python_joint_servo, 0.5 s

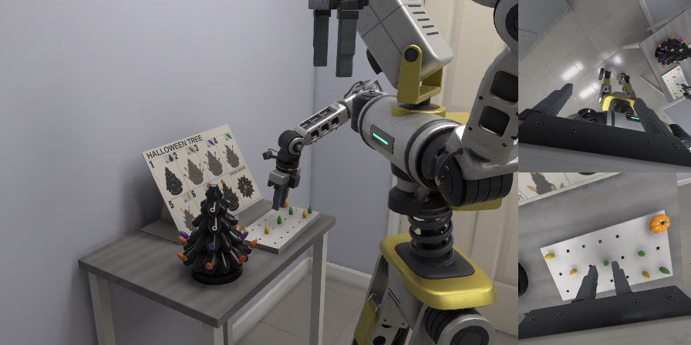R joints 89 113 -119 129 -120 62 -114, 232 -455 87, 14 -12 -98, -67 -75 -1, 26. L joints -8 146 55 89 -28 113 -133, 280 195 591, 0 0 -100, 0 -100 0, 110. Torso joints 464. Base. Camera 480 864 669, -13 -93 -34, -99 14 0
right.servo_j([1.562, 1.977, -2.079, 2.255, -2.090, 1.087, -1.989])
right.gripper.move(0.026)
left.servo_j([-0.141, 2.545, 0.968, 1.549, -0.489, 1.978, -2.326])
left.gripper.move(0.110)
torso.move(0.464)
base.move(0.000, 0.000, 0.000)

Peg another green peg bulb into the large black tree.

right.servo_j([1.552, 1.957, -2.105, 2.240, -2.116, 1.061, -1.967])
